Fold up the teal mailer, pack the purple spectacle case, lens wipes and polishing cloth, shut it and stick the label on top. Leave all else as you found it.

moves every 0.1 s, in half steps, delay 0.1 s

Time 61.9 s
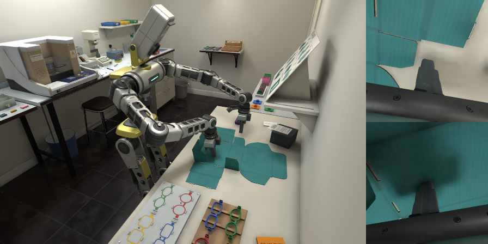C529 R540681486518598505534489593000e473617440 L586676537497600493535507593000e540608592

L501538494
L499536492
L500520488
L498510486
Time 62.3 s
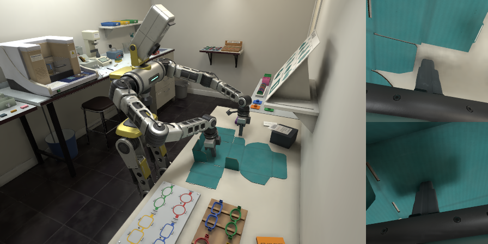C529 R540681486518598505534489593000e474617440 L585682536497600493535507593000e539611590

L495508481
L493508479500500500500
L494506477
L497498483
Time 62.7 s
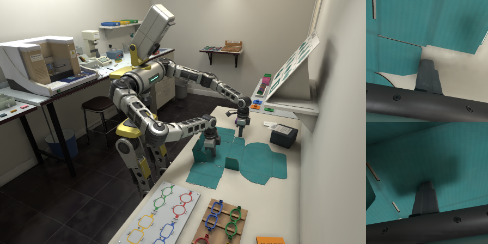C529 R540681486518598505534489593000e474617440 L584682533498600494535507593000e539611588

L498488488498500502500
L498478486495500503500
L497474483493502503500
L493470479493502503500
